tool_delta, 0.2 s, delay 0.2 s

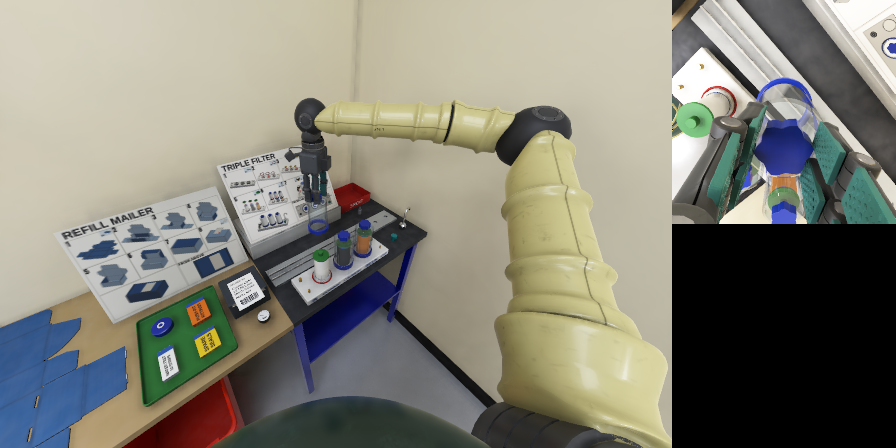R -64 379 624, 0 100 1, 36 -1 93, 39. Base. Head -16 39. Camera 1465, 0 63 78, 100 0 0

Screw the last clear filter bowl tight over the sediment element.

R456415474501500431487 B500500500
